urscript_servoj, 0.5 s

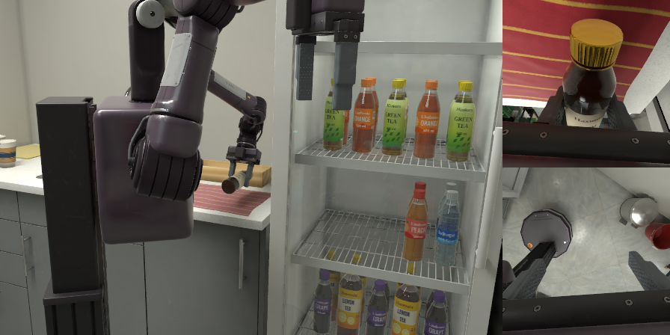R joints 166 -17 119 94 -78 111 42, 254 -438 1351, 0 0 -100, 0 -100 0, 110. L joints -29 129 -10 86 -63 62 -32, 355 495 975, -27 -37 -89, 80 -60 0, 49. Torso joints 712. Base. Camera 32 -971 1398, 24 94 -24, 97 -24 2
servoj([2.9016, -0.2972, 2.0757, 1.6346, -1.3650, 1.9319, 0.7354]) # right
rq_move(0) # right
servoj([-0.5117, 2.2587, -0.1760, 1.4949, -1.1063, 1.0750, -0.5559]) # left
rq_move(142) # left
set_torso([0.712])
set_base([0.000, 0.000, 0.0000])

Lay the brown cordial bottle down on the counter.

servoj([-0.5167, 2.2413, -0.1762, 1.5009, -1.0989, 1.0604, -0.5515]) # left
rq_move(162) # left
